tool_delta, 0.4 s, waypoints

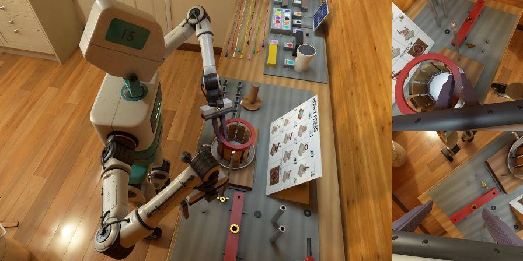R 24 859 324, 0 100 0, 84 0 54, 128. L 113 974 659, 20 87 -46, -92 1 -39, 19. Base. Camera 1178, 0 81 59, 100 0 0

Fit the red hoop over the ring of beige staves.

R500500500 L494500508500500500481 B500500500
